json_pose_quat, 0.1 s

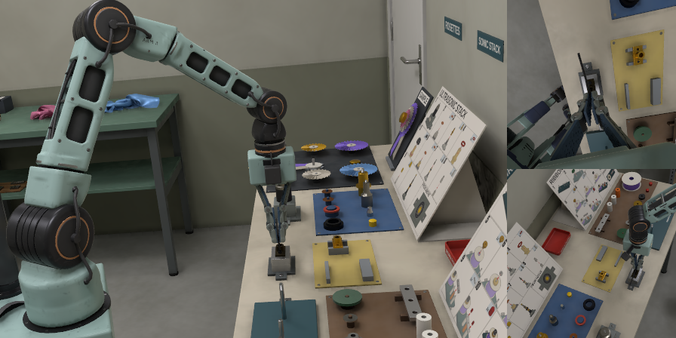R 468 161 85, 0 0 -100, 97 -26 0, 3. Base. Camera 131 -1048 646, 23 92 -31, 96 -27 -10
{"arm": {"position": [0.468, 0.161, 0.085], "rotation": [0.002, -0.792, -0.610, 0.002], "gripper": 0.003}, "base": [0.000, 0.000, 0.000]}

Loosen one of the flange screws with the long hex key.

{"arm": {"position": [0.468, 0.162, 0.082], "rotation": [0.002, -0.792, -0.611, 0.002], "gripper": 0.000}}
